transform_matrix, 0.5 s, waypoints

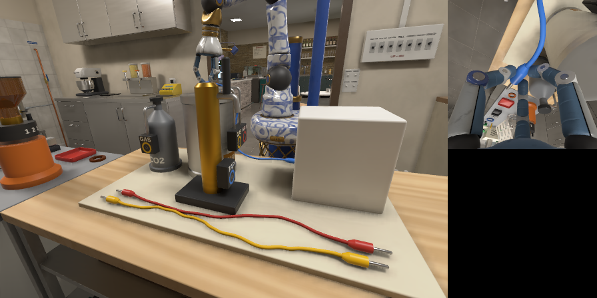R 366 -201 1085, 1 -14 -99, 100 7 0, 17, tips 0 -19 146, 15 8 145, -12 8 145. Base. Camera 1077 194 1114, -85 -41 -34, -42 91 -4
matrix: -0.065 0.998 0.014 0.366 0.988 0.066 -0.139 -0.201 -0.140 0.005 -0.990 1.085; gripper: 0.017; thumb: 0.000 -0.019 0.146; index: 0.015 0.008 0.145; middle: -0.012 0.008 0.145
base: 0.000 0.000 0.000

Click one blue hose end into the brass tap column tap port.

matrix: -0.064 0.998 0.014 0.366 0.988 0.066 -0.138 -0.201 -0.139 0.005 -0.990 1.085; gripper: 0.002; thumb: 0.000 0.002 0.135; index: 0.010 -0.004 0.139; middle: -0.008 -0.004 0.141
base: 0.013 0.059 0.000
